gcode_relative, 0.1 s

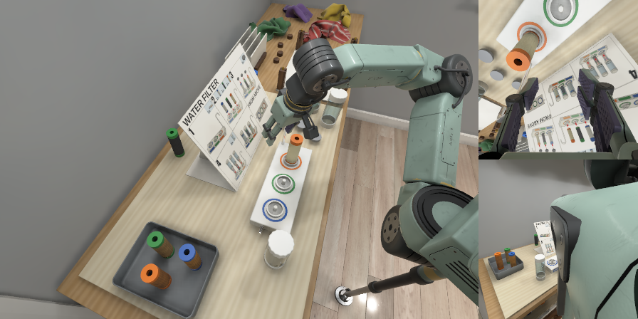R 605 78 219, 29 -4 -96, 11 99 0, 56. Base. Camera 299 396 685, 50 -31 -81, -55 -84 -2

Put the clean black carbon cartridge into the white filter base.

G91 G1 X3.1 Y23.0 Z0.1 A0.0 B-0.1 C-0.5 S56.0
